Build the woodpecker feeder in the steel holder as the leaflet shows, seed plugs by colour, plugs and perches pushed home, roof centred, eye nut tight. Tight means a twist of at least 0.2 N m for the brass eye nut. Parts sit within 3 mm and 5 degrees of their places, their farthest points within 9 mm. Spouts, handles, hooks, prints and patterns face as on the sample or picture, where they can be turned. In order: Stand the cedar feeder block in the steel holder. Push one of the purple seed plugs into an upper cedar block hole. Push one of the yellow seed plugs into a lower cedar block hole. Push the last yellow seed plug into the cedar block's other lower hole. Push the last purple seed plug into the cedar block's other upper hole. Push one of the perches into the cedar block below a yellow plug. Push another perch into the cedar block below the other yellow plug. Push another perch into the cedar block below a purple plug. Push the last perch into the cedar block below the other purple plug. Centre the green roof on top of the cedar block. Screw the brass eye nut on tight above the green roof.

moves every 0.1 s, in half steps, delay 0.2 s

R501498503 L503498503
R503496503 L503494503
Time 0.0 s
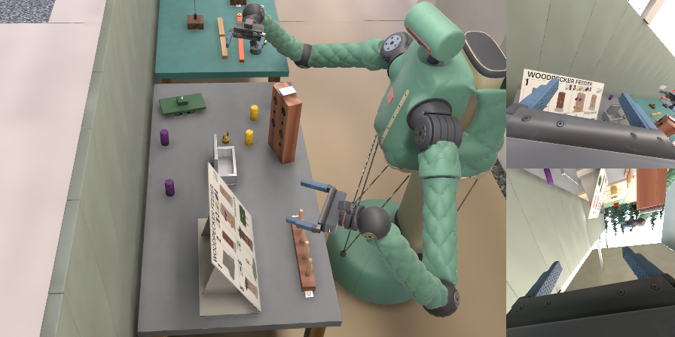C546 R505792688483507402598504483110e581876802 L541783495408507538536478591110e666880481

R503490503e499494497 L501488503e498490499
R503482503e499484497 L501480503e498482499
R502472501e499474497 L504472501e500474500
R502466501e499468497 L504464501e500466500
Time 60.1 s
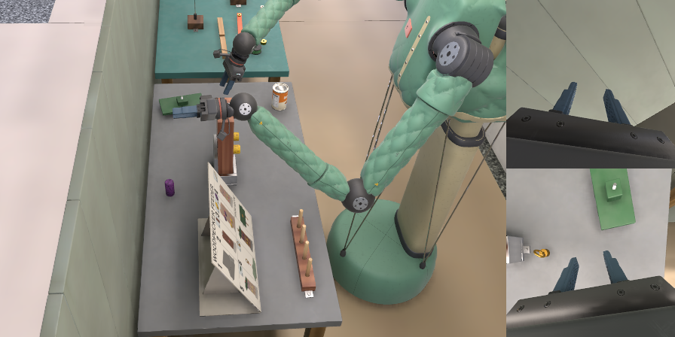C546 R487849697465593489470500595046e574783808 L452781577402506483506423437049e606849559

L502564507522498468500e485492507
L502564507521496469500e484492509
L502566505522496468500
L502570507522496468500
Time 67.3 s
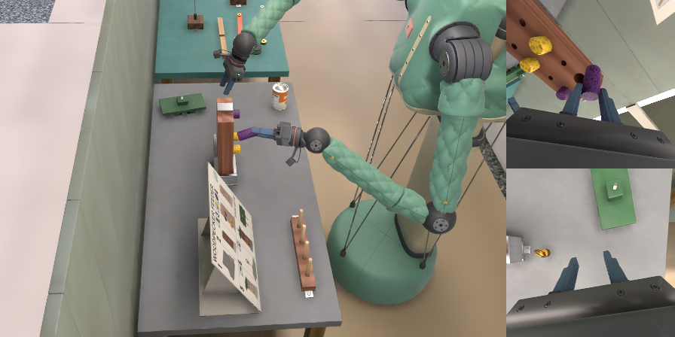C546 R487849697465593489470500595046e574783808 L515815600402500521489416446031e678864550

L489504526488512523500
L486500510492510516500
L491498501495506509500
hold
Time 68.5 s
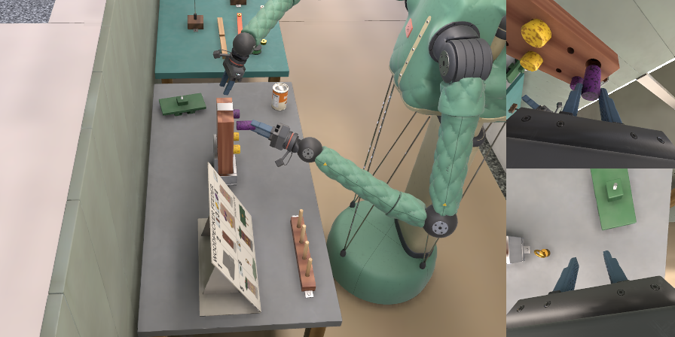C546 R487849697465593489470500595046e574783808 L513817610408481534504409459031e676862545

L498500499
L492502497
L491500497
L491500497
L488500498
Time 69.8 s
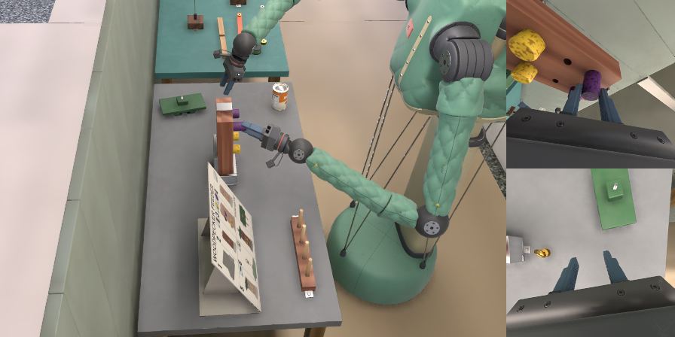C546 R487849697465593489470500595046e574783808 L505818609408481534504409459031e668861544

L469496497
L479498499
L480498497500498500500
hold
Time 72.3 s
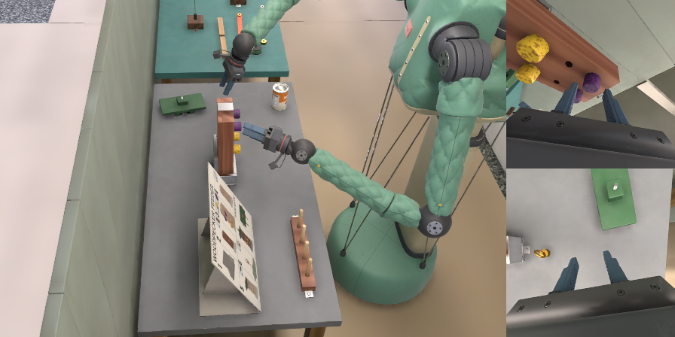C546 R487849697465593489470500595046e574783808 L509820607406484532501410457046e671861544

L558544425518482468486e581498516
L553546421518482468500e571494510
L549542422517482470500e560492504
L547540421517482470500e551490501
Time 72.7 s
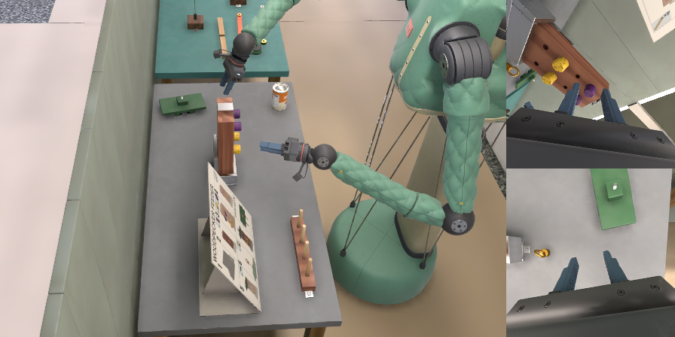C546 R487849697465593489470500595046e574783808 L523828592402503519487417445032e691862548

L546536425518482468500
L544534429518482468500
L541530432517482470500
L541526434517482470500
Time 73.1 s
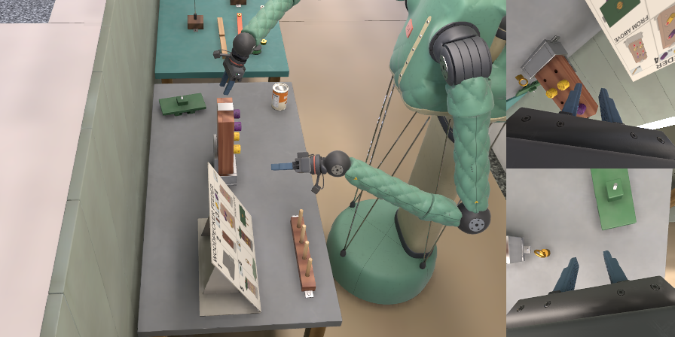C546 R487849697465593489470500595046e574783808 L533837576403524508477429433032e704859547

L539522438518482468500
L537520443516482467500
L538516448516482467500
L536512453517482470500e489500496
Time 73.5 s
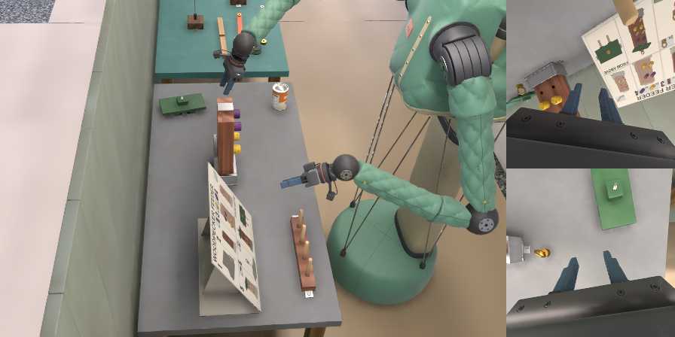C546 R487849697465593489470500595046e574783808 L541843562411545500472445421032e709856545

L534510457517482470500e482502496
L532508463518482468500
L531506466518482468500
L529504472517484470500
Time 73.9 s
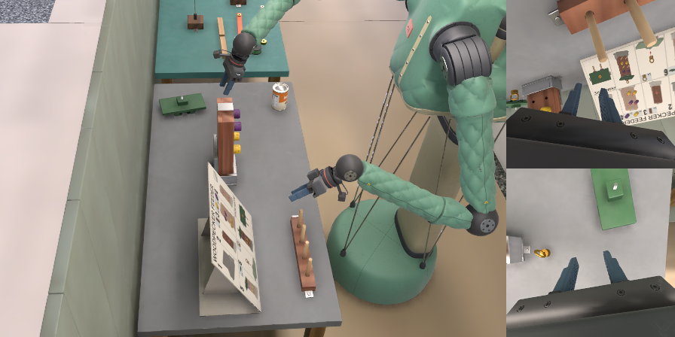C546 R487849697465593489470500595046e574783808 L549846552423564497472462412032e708856543

L528504476515484469500
L525504483516482467500
L522504487518482468500
L518506492517484470500
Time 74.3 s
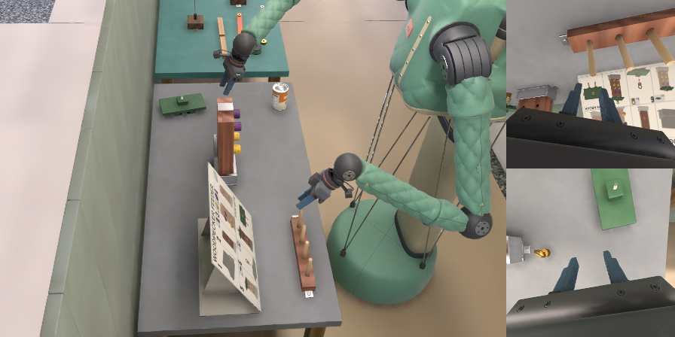C546 R487849697465593489470500595046e574783808 L555847546441581497477480405032e702856540

L514510496516484472500
L509510499512486477500e452510509
L506508500509490482500
L504504501506496489500
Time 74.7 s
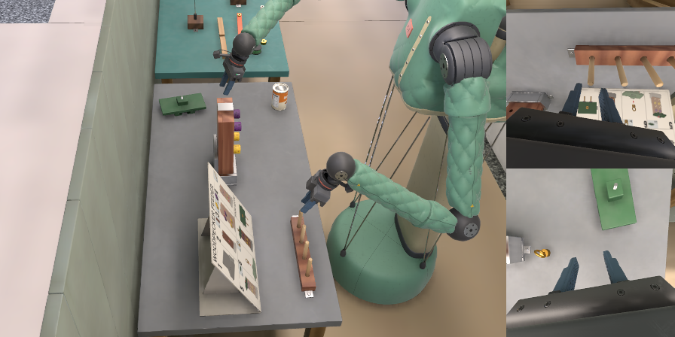C546 R487849697465593489470500595046e574783808 L558849545460591502487496401032e692858539

hold
hold
hold
L496518499
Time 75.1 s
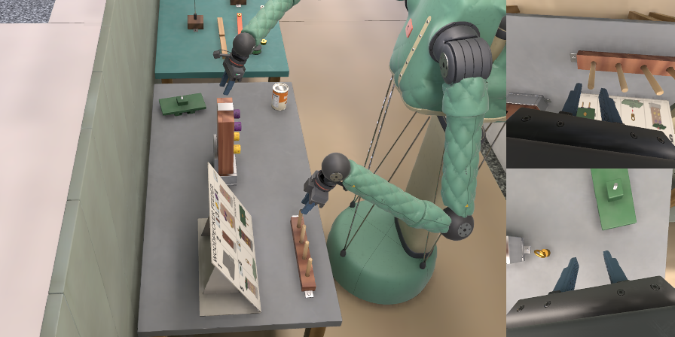C546 R487849697465593489470500595046e574783808 L558850545466594504490500401032e688859540

L492536499
L489548500
L489546502497500501500
L493536502
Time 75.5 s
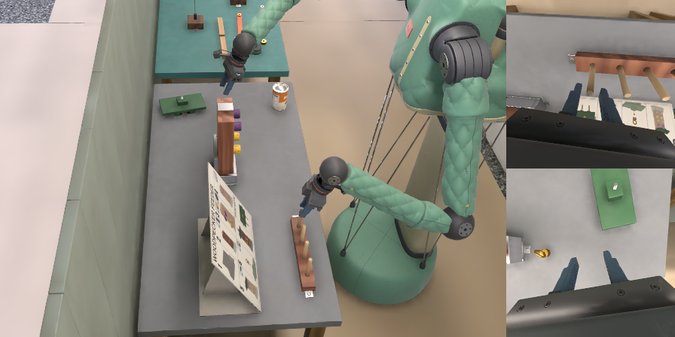C546 R487849697465593489470500595046e574783808 L557855545466594504489500401032e688859541

L497522501
L500510500
hold
hold
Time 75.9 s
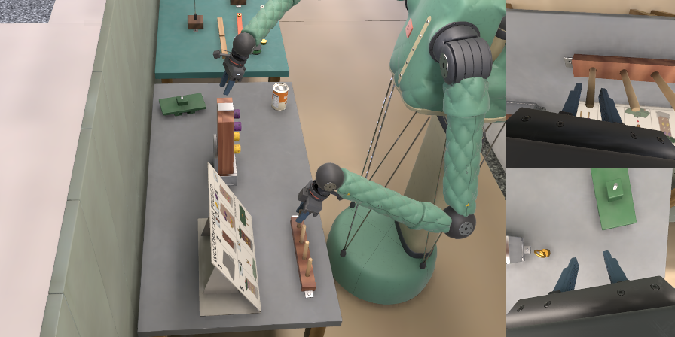C546 R487849697465593489470500595046e574783808 L555862545465594503490499401032e690859542

L502500501502500501468
hold
L502498501500500500500
hold
hold
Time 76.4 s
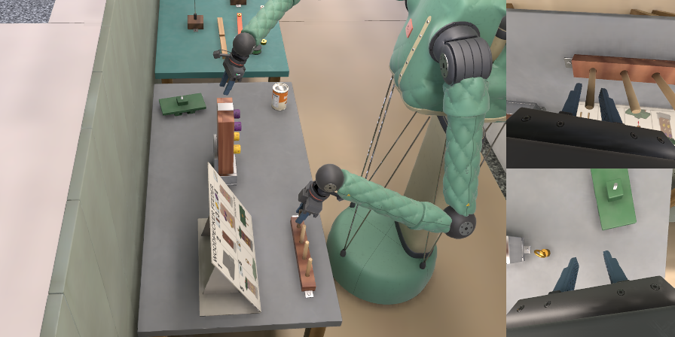C546 R487849697465593489470500595046e574783808 L555863545465594504490500401032e690859542

hold
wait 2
L503484499
L503470499
L503466499
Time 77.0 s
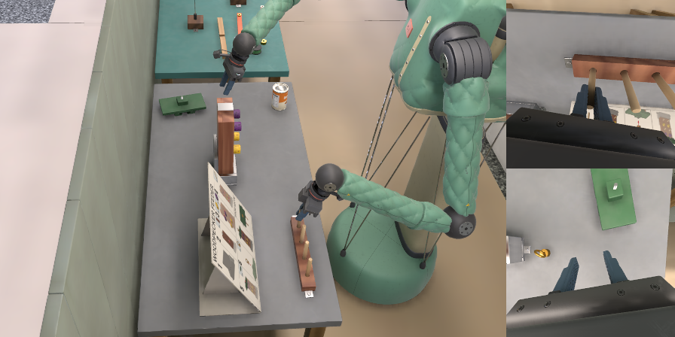C546 R487849697465593489470500595046e574783808 L555862545465594503490500401012e690859542

L499470502499500502500e481502500
L488474515494504506500
L476478532488510515500
L466486547482516521500
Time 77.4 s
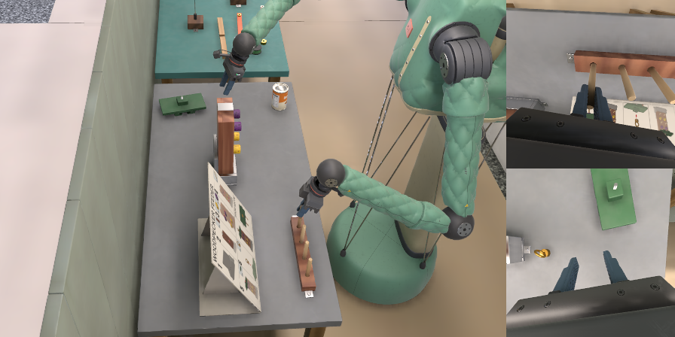C546 R487849697465593489470500595046e574783808 L555856545465594503489499401012e688859541

L463494557479520524500
L461496562478520526500
L462500565480520527500
L464502566480520527500e503508516
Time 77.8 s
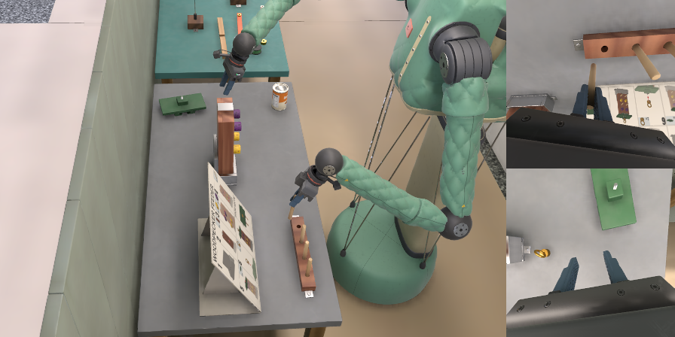C546 R487849697465593489470500595046e574783808 L548853554453588496480485403012e686859541

L468502567478522526500e504508518
L468502571477522528500e503506516
L468502571480520527500
L471504570480520527500
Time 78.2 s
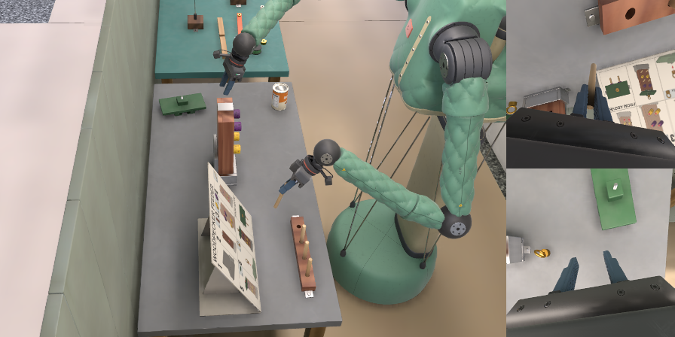C546 R487849697465593489470500595046e574783808 L540854568436577491471465411012e687860543

L475506570478520526500
L476506572477520528500
L479504571480520527500
L481506572480522527500
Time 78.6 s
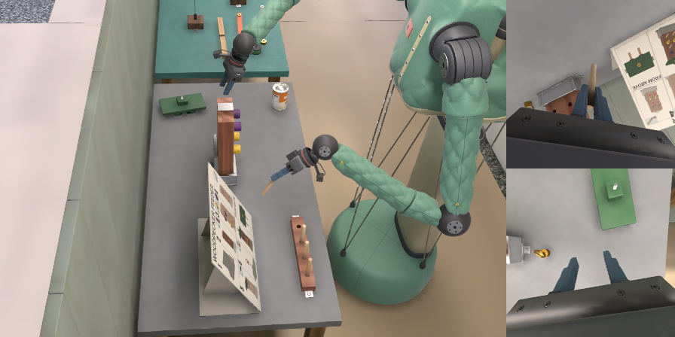C546 R487849697465593489470500595046e574783808 L533855584421561490467445423012e688862547

L482506570478522526500
L483508571478520526500
L486506569478520526500
L487506566478520526500
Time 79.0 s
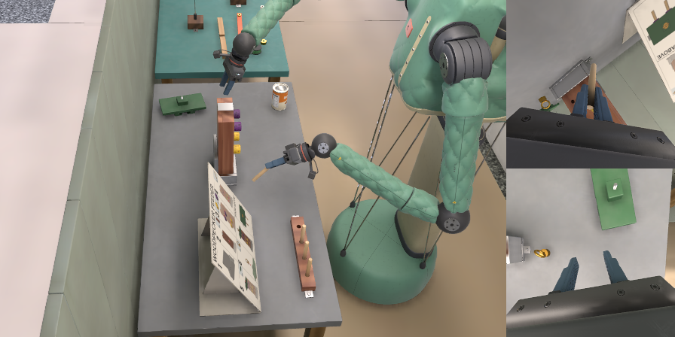C546 R487849697465593489470500595046e574783808 L528857599410543495469427439012e689863551

L489506560481520525500
L489506555481520525500
L490504552478520526500
L488502545478522526500
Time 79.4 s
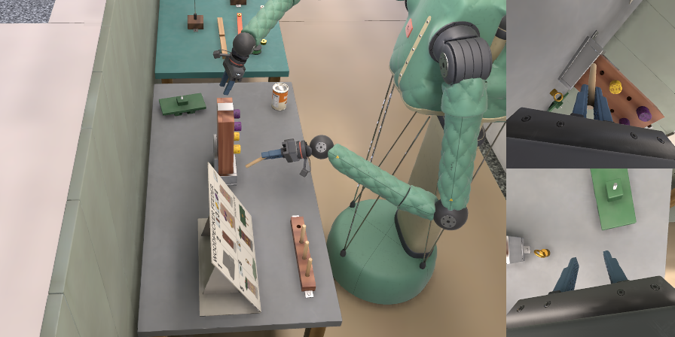C546 R487849697465593489470500595046e574783808 L525858614403525503476413456012e689865556

L487502538478522526500
L484500526481520525500
L483498519481518523500
L481496510484516520500
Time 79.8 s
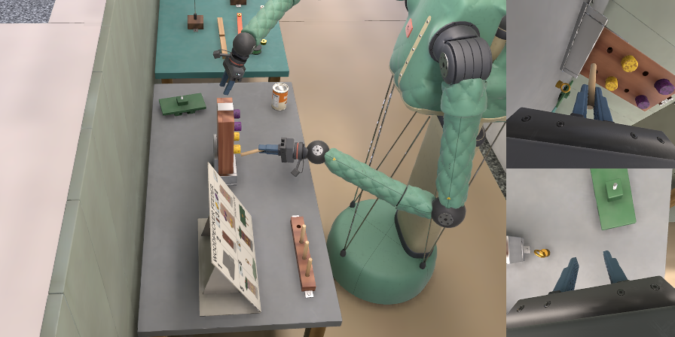C546 R487849697465593489470500595046e574783808 L522859625402507516489404474012e688866559

L483498505488510515500
L491498501
hold
L501498496500500500500
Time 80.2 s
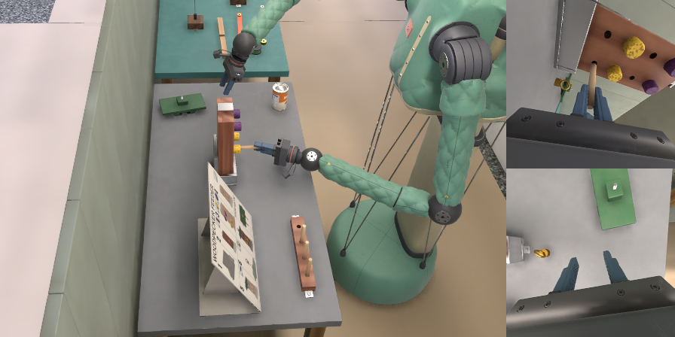C546 R487849697465593489470500595046e574783808 L518859628404496527501401486012e686867564

hold
hold
hold
L500498500500502500500
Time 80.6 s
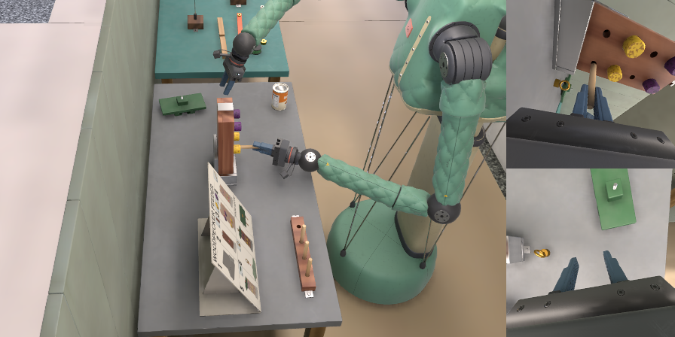C546 R487849697465593489470500595046e574783808 L517859628404495527501401487012e686868564

L496498499
L492498497
L491498497
L486498497
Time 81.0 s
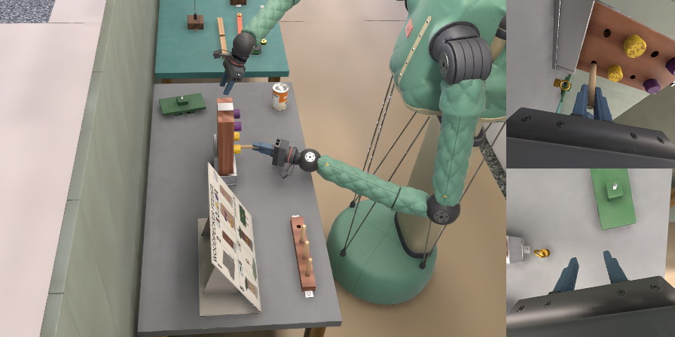C546 R487849697465593489470500595046e574783808 L516859628404495528501401487012e685867563

L484500497
L482500498
L480498497
L476498496
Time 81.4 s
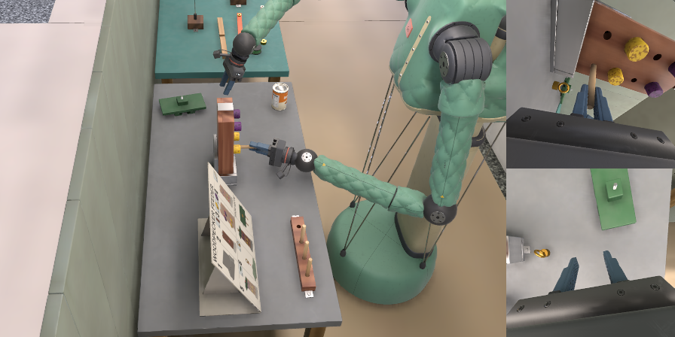C546 R487849697465593489470500595046e574783808 L513859627404495528501401487012e682868562

L476498496
L476498496
L473498497
L468498495
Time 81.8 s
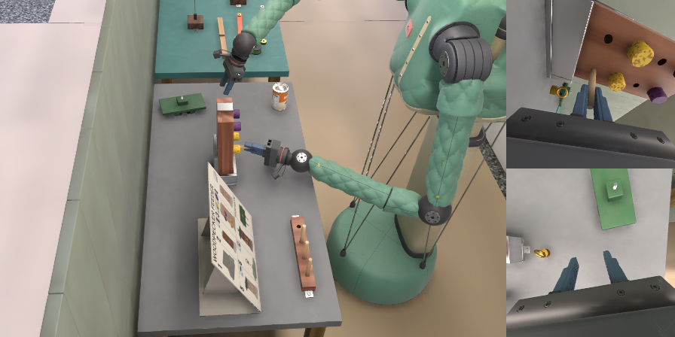C546 R487849697465593489470500595046e574783808 L508859627404495528501401487012e677868562

L467498497
L473498497
L478498496500500500500
hold
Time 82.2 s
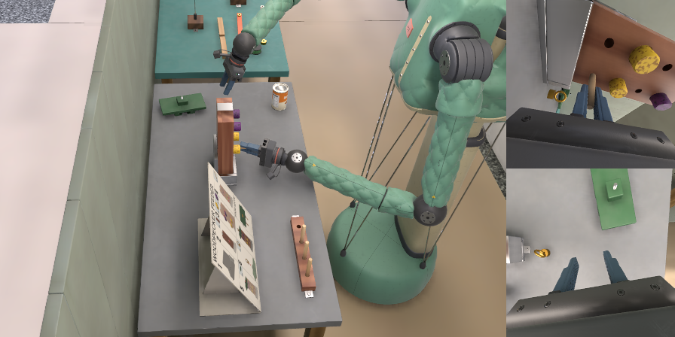C546 R487849697465593489470500595046e574783808 L505859627404495528501401487012e673868562

hold
hold
L490498499
L499498497500500500516
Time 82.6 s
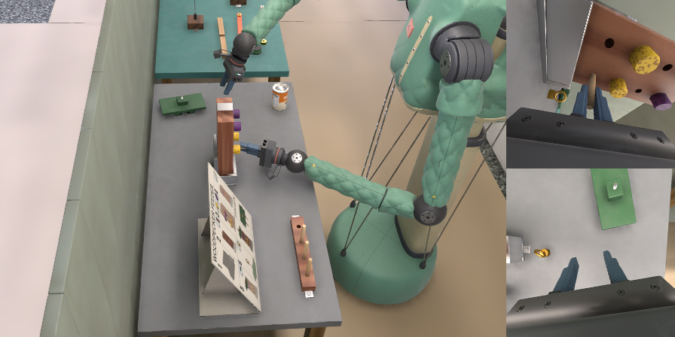C546 R487849697465593489470500595046e574783808 L505859627404495529502401487012e673868562

L501498498
hold
hold
hold
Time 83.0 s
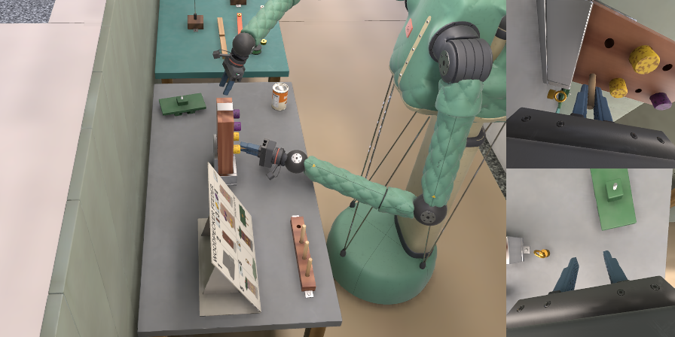C546 R486849697465593489470500595046e573783808 L505859627404495529502401487018e673868562

hold
L504498499
hold
hold
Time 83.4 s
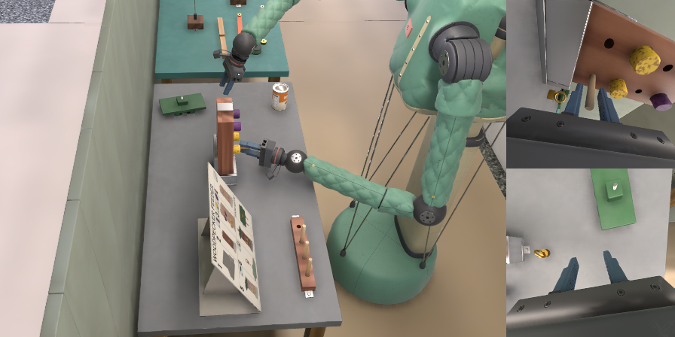C546 R487849697465593489470500595046e574783808 L504859627404495529502401487028e673868562

L532500494
L562500488501498498500
L575498469507492492500
L569492448515486486500
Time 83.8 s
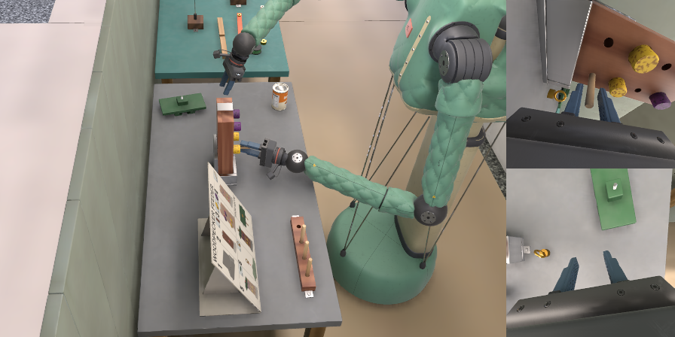C546 R487849697465593489470500595046e574783808 L507859626404495529502401487028e675868561

L556492431521482482500
L539490425522480480504
L530488422523478478500
L527488418523478478500
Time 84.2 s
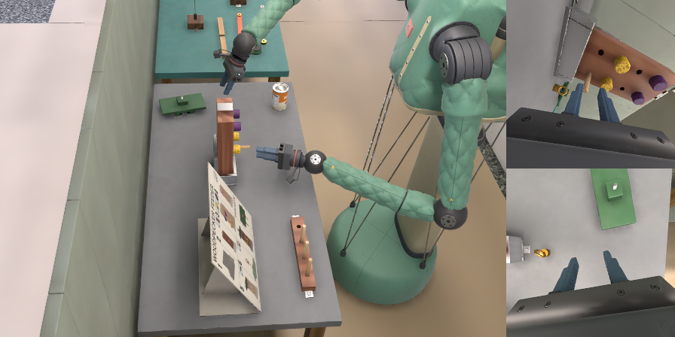C546 R487849697465593489470500595046e574783808 L521858617402502520494403478028e690864554

L527488418524478479500
L526488420524478479500
L526488422523478478500
L525488424523478478500
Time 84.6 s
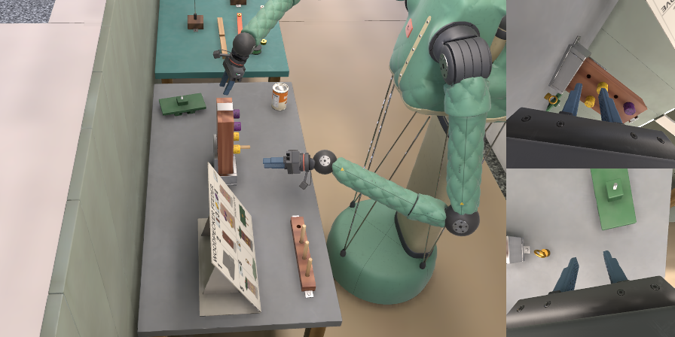C546 R487849697465593489470500595046e574783808 L527856600401516506483410459032e695860545

L525488424523478478500
L525488424523478478500e502482465
L526488427523478478500e499482466
L525488428523478478500
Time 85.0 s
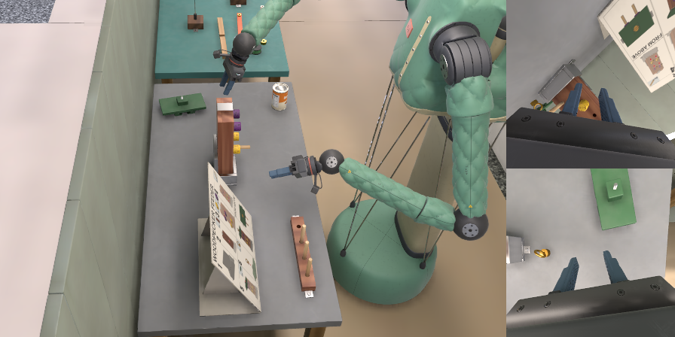C546 R487849697465593489470500595046e574783808 L532854583405532494477422442032e699856538

L525488428523478478500
L527488431521478478500
L529490430523478476500
L530490432523478478500
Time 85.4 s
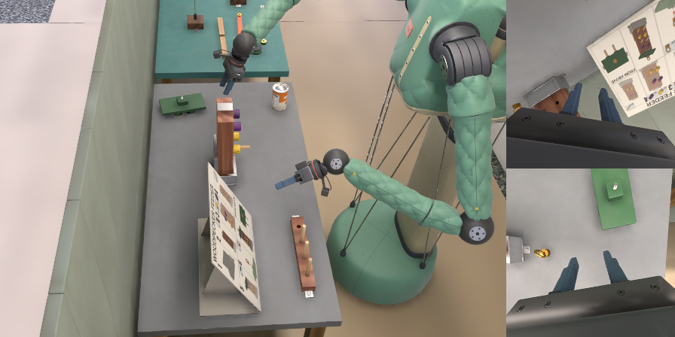C546 R487849697465593489470500595046e574783808 L537851568413548487476437426032e700852531

L530490434523478478500
L530490439523478478500
L532490439523478478500
L533492442523478478500
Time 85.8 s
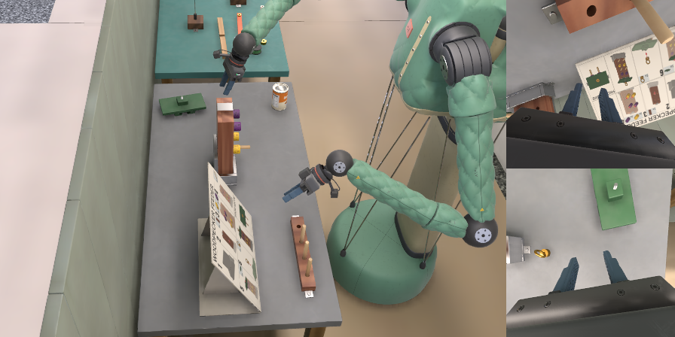C546 R487849697465593489470500595046e574783808 L544850553425564483481455413032e700849526

L533492444523478476500
L531492447523480478500
L534494453521478478500
L534498457523478476500
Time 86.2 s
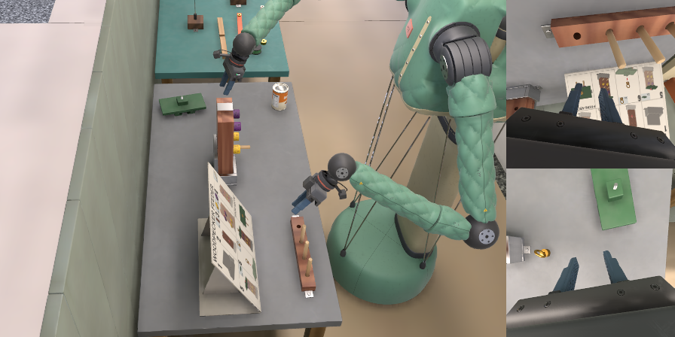C546 R487849697465593489470500595046e574783808 L550848540440579485489474404032e699847523

L532502465523478478500
L527506471520480480500
L519510481517484483500
L512510491513488488500
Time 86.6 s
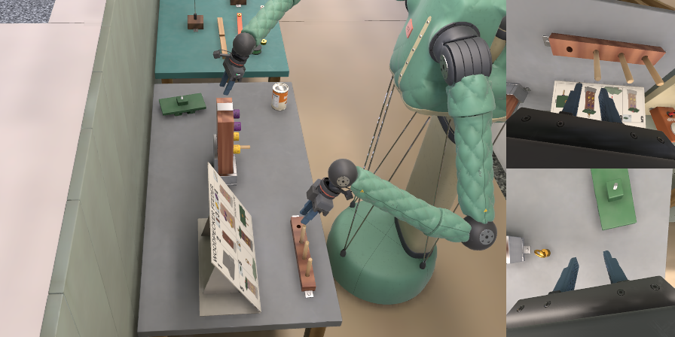C546 R487849697465593489470500595046e574783808 L557848531456589491502491400032e697847522

L505506498506494494500
hold
hold
hold
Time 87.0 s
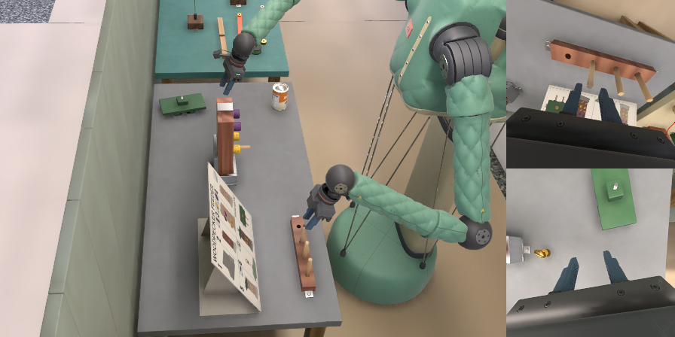C546 R487849697465593489470500595046e574783808 L559850528465593497511500401032e694849523

hold
L501498503
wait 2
L502500501
hold
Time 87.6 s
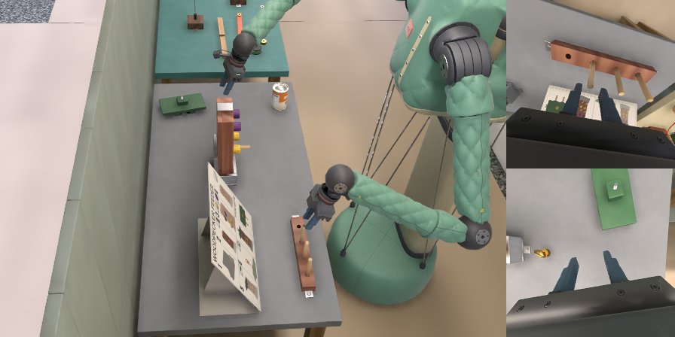C546 R487849697465593489470500595046e574783808 L559850529465594496511500401032e694849523

hold
L498516499
L494536500
L491546501500498500500
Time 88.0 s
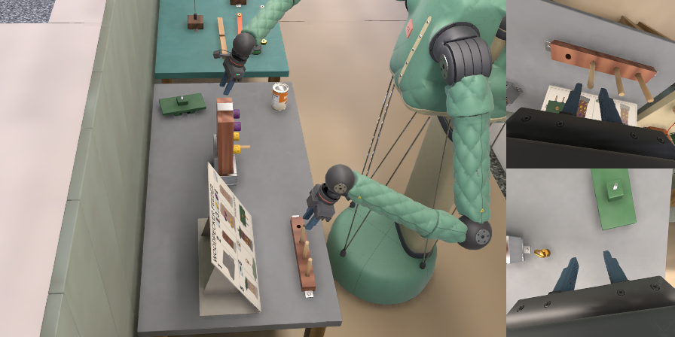C546 R487849697465593489470500595046e574783808 L559850529465593496510500401032e694849523

L489546500
L492536499
L496522501
L499510502
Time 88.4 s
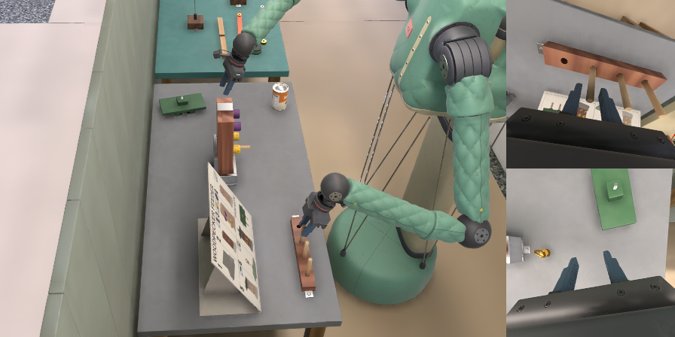C546 R487849697465593489470500595046e574783808 L557860529465594496511500401032e695850526

hold
hold
L502498501500500500468
hold
hold
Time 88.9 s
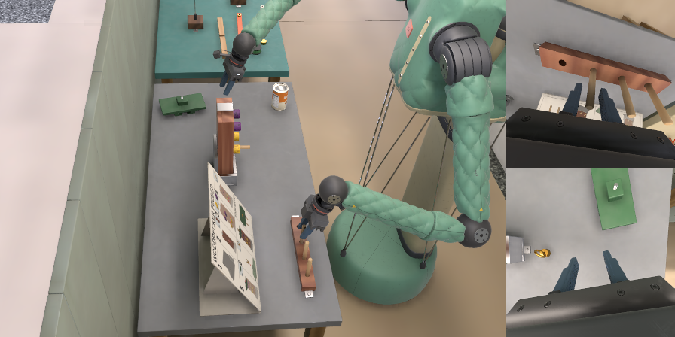C546 R487849697465593489470500595046e574783808 L556863529465594496511500401032e695851527

hold
hold
hold
L503482499
L503468499
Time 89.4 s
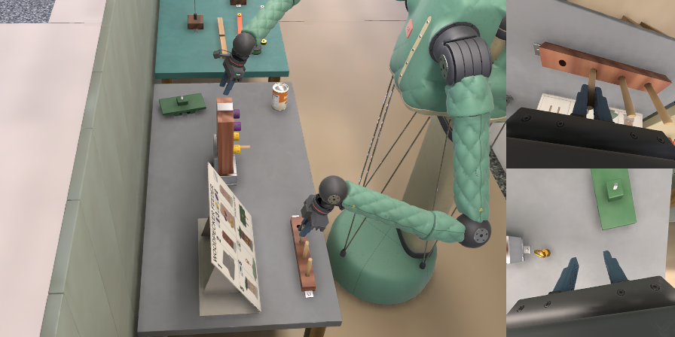C546 R487849697465593489470500595046e574783808 L556863529465594496511500401012e695851527

L502466501
L501470503498502499500
L495476509494506506500
L487482519489512513500
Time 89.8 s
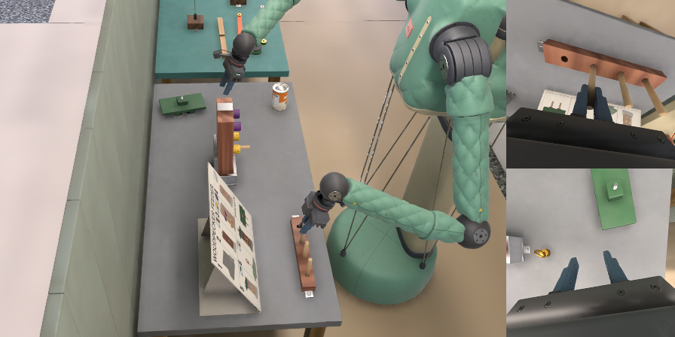C546 R487849697465593489470500595046e574783808 L556858529465594496511500401012e694850525

L482488532483516517500
L478492539478518520500
L474496542477520524500e512502508
L474498544477522524500e515504512
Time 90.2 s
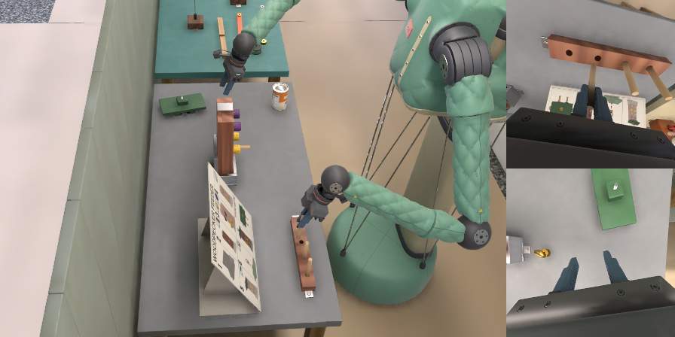C546 R487849697465593489470500595046e574783808 L554854532458590492504493400012e694849524

L476500544479522524500
L477502547479522524500
L476502551477522524500
L476502551477520522500
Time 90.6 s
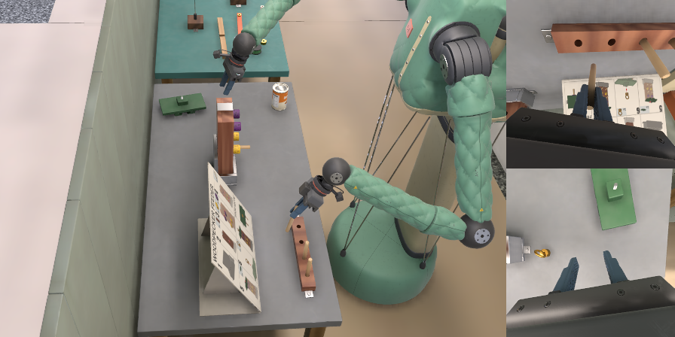C546 R487849697465593489470500595046e574783808 L548854541442580485491475403012e697849525

L475502553479520522500
L477504553479522524500
L476504555477522524500
L478502556477522522500
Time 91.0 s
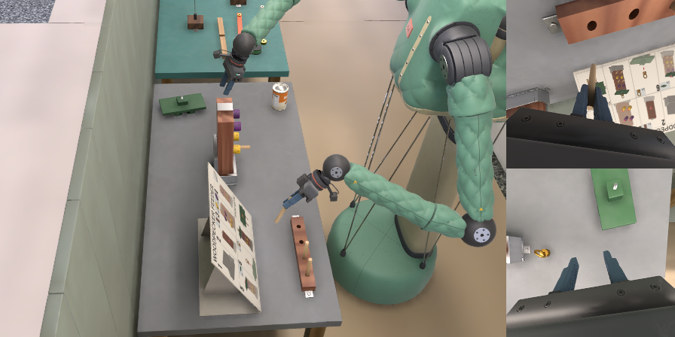C546 R487849697465593489470500595046e574783808 L542855552427566483483458411012e699850528

L477502560477522522500
L476504562479522524500
L477506564479522524500
L479504565477520524500
